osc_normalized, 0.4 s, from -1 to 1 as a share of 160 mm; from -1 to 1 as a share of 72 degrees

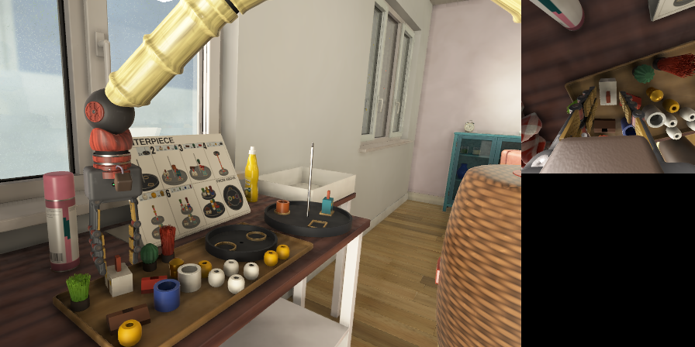R 735 271 73, -1 0 -100, -33 -94 0, 47. Base. Camera 197 611 361, 53 -83 -19, -84 -54 4

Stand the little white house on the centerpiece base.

[0.000, -0.005, -0.164, 0.000, 0.000, 0.000, 0.29, 0.000, 0.000, 0.000]
